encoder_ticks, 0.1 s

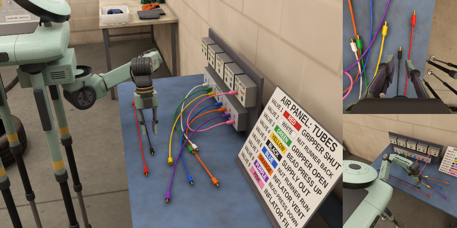R joints -28 99 63 129 -110 -93 -20, 491 -254 96, 1 -21 -98, -100 -7 0, 28. Torso joints 592. Base. Camera 395 -1401 800, 14 86 -49, 98 -18 -4
1732,3170,2766,3515,795,985,1824,28,592,0,0,2048

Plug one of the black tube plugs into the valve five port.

1727,3155,2800,3530,823,1006,1842,28,593,0,0,2048
